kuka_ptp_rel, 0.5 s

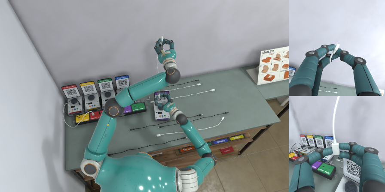R joints 51 41 -23 111 -134 24 -82, 609 -38 257, 69 72 4, 72 -69 0, 12, tips 0 -17 129, 12 12 130, -12 12 130. L joints 162 22 -95 49 -125 81 10, 606 -42 723, 96 28 1, 24 -86 46, 0, tips 0 5 144, 12 -11 147, -12 -1 145. Torso joints 438. Base. Camera -234 -90 1388, 59 10 -80, 16 -99 -1

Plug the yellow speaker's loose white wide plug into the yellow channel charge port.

R: PTP_REL {A1 0.10, A2 -0.01, A3 0.08, A4 0.06, A5 -0.03, A6 0.12, A7 0.04}
R: GRIP(0.0)
R: SET_middle({middle_x 0.0, middle_y 0.4, middle_z 1.3})
L: PTP_REL {A1 -5.07, A2 15.02, A3 1.78, A4 25.67, A5 1.69, A6 9.00, A7 -1.16}
L: GRIP(0.5)
L: SET_thumb({thumb_x 0.0, thumb_y -13.2, thumb_z -10.9})
L: SET_index({index_x 0.0, index_y 11.5, index_z -7.6})
L: SET_middle({middle_x 0.0, middle_y 11.1, middle_z -7.2})
